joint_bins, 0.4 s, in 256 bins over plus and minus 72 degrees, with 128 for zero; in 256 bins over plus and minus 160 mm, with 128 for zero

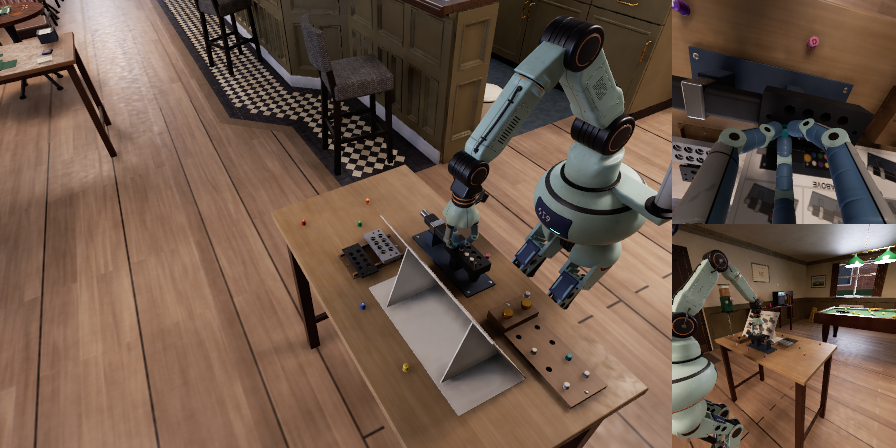R joints -4 25 107 -1 39 -70, 461 36 105, 1 0 -100, 27 96 0, 7, tips 0 -11 146, 11 6 146, -9 6 147. Torso joints 277. Base. Camera 1058 739 1003, -24 -70 -67, -92 39 -8

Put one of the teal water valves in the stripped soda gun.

128 128 128 128 128 128 26 128 118 131 139 134 132 117 135 132 128 128 128 128
